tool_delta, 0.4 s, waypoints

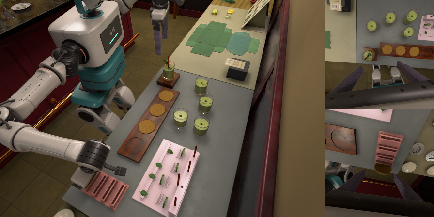R -283 636 247, -40 89 21, -40 4 -92, 107. L -17 460 790, 0 100 0, -22 0 -98, 128. Camera 760, -2 77 64, 100 3 0

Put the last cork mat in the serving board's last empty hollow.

R494511507498494506500 L500500500
